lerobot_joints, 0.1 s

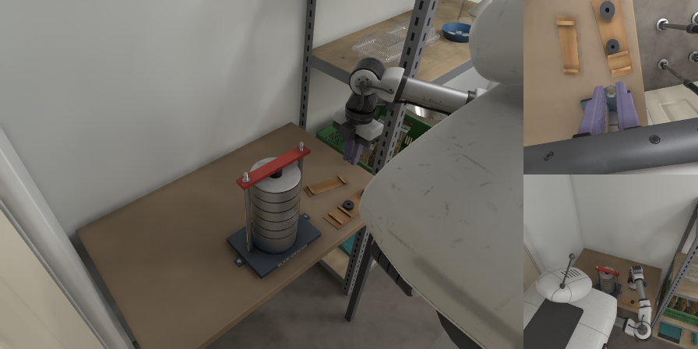R joints 100 99 -77 126 -75 95 -63, 544 -219 200, 0 1 -100, -100 -1 0, 14. Torso joints 679. Base. Camera 116 394 809, 58 -44 -68, -62 -79 -2
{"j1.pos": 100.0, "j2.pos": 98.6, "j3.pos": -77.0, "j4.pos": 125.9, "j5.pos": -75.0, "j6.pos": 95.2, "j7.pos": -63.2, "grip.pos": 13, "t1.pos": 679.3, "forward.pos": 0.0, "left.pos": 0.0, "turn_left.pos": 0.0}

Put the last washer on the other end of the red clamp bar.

{"j1.pos": 95.3, "j2.pos": 102.4, "j3.pos": -72.2, "j4.pos": 125.3, "j5.pos": -68.9, "j6.pos": 96.7, "j7.pos": -57.5, "grip.pos": 0, "t1.pos": 679.3, "forward.pos": 0.0, "left.pos": 0.0, "turn_left.pos": 0.0}
